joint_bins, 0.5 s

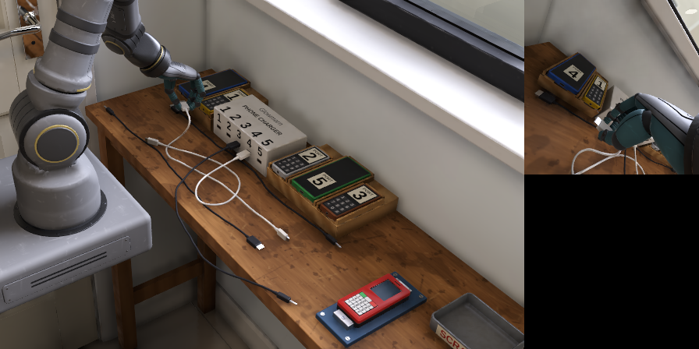R joints 11 20 54 132 94 -47 -57, 405 177 886, 6 -1 -100, 97 -25 6, 10, tips 14 28 104, 19 50 105, 3 51 104. Torso joints 530. Base. Camera -267 -941 1689, 50 63 -60, 81 -59 5

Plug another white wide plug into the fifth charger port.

129 130 119 126 154 95 159 0 127 113 135 128 139 133 128 133 130 128 128 128 128
